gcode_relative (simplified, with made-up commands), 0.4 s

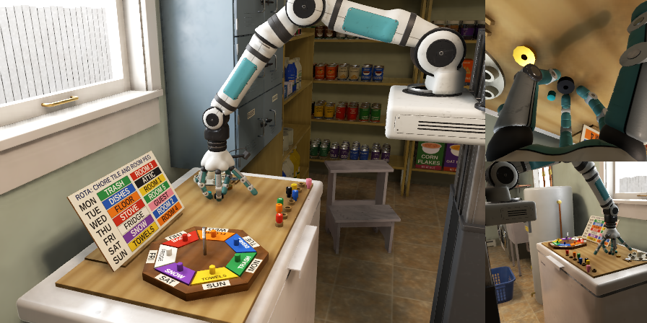R 657 54 27, 0 0 -100, 23 97 0, 40, tips 0 -28 147, 112 -37 129, 16 22 147, -17 23 147, -112 -36 130. Base. Camera 162 1226 568, 31 -89 -32, -94 -33 -1

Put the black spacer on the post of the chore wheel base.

G91 G1 X0.0 Y0.0 Z0.0 A0.0 B0.0 C0.0 S25.0
M100 (thumb) 0.0 6.6 0.0
M100 (middle) -4.6 -5.8 0.2
M100 (ring) 4.7 -4.8 0.1
